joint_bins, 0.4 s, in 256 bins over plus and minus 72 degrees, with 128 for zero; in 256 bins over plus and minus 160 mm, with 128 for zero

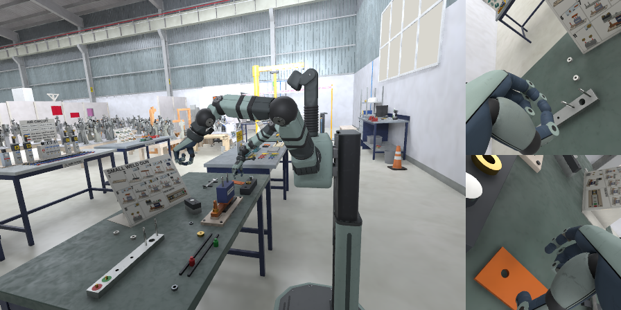R joints 124 40 2 77 -22 -46 -84, 535 -340 45, 0 2 -100, 39 92 2, 39, tips 13 4 97, 13 74 97, 5 37 63, -9 34 56. L joints 171 45 19 93 56 -22 -44, 504 412 312, 1 -1 -100, -98 -20 -1, 0, tips 14 -34 90, 17 -43 91, 6 -37 57, -8 -35 51. Torso joints 719. Base. Camera 46 1199 518, 31 -93 -19, -95 -31 -6

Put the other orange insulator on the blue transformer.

123 129 129 121 126 123 126 123 128 128 128 128 128 128 128 128 128 128 128 128 128 128 128 128 128 128 128 0 128 128 128 128 128 128 128 128 128 128 128 128 128 128 128 128
